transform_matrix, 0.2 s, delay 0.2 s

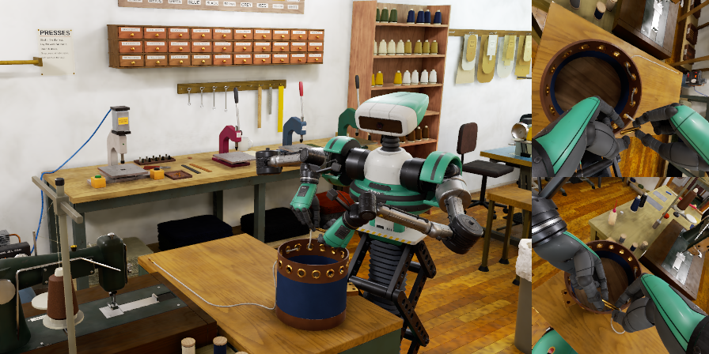R 467 -21 1105, -28 20 -94, 95 -3 -30, 0, tips 15 36 124, 16 55 126, 6 45 63, -10 43 56, -22 42 51. L 469 16 1097, -59 -76 -28, -57 14 81, 7, tips 15 -31 124, 16 -63 125, 7 -44 69, -10 -41 62, -22 -40 57. Base. Camera 1875 933 1708, -75 -61 -25, -64 77 2
right matrix: 0.085 0.955 -0.284 0.467 0.980 -0.029 0.198 -0.021 0.181 -0.296 -0.938 1.105; gripper: 0.000; thumb: 0.015 0.036 0.124; index: 0.016 0.055 0.126; middle: 0.006 0.045 0.063; ring: -0.010 0.043 0.056; little: -0.022 0.042 0.051
left matrix: 0.574 -0.572 -0.585 0.469 -0.633 0.144 -0.761 0.016 0.519 0.808 -0.279 1.097; gripper: 0.007; thumb: 0.015 -0.031 0.124; index: 0.016 -0.063 0.125; middle: 0.007 -0.044 0.069; ring: -0.010 -0.041 0.062; little: -0.022 -0.040 0.057
base: 0.000 0.000 0.000

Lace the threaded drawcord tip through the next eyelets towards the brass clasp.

right matrix: 0.068 0.955 -0.288 0.468 0.981 -0.012 0.193 -0.022 0.181 -0.296 -0.938 1.105; thumb: 0.016 0.045 0.121; index: 0.018 0.045 0.122; middle: 0.006 0.045 0.062; little: -0.021 0.042 0.051
left matrix: 0.585 -0.567 -0.580 0.485 -0.628 0.137 -0.766 0.038 0.514 0.812 -0.276 1.106; index: 0.015 -0.063 0.125; middle: 0.006 -0.043 0.074; ring: -0.010 -0.040 0.065; little: -0.021 -0.040 0.058
